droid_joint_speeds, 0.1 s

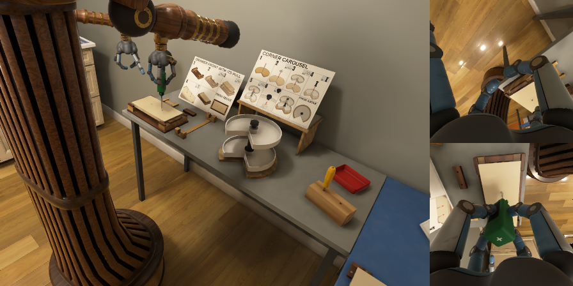R joints 13 77 -100 100 75 -82 -36, 568 115 243, 0 2 -100, -57 82 2, 35, tips 0 -28 178, 26 4 178, -5 27 178, -29 -2 179. L joints 68 71 -99 89 71 -81 -163, 669 493 188, 0 0 -100, 99 -11 0, 20, tips 0 20 163, 146 0 157, 0 -19 163, -146 0 157. Torso joints 543. Base. Camera -483 -883 866, 71 41 -58, 56 -83 9

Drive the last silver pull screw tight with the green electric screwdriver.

[0.00, 0.00, 0.00, 0.00, 0.00, 0.00, 0.00, 0.90, 0.000, 0.000, 0.000, 0.005, -0.010, 0.003, 0.010, 0.000, 0.005, 0.011, 0.007, 0.000, 0.00, 0.00, 0.00, 0.00, 0.00, 0.00, 0.00, 0.90, 0.000, 0.000, 0.000, 0.000, 0.000, 0.000, 0.000, 0.000, 0.000, 0.000, 0.000, 0.000, 0.000, 0.000, 0.000, 0.00]
